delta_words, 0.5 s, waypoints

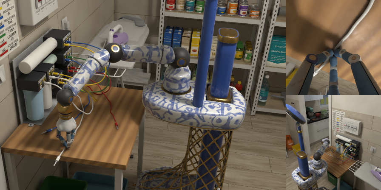R -307 1058 1428, -1 100 1, 99 1 -14, 6, tips 0 -10 149, 8 5 148, -11 7 148. Base. Camera 1075, 2 48 88, 100 -4 0

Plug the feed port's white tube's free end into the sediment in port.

R right 2 down 6 tipaway 0 open 13t500527484i471482477m529483478 B500500500
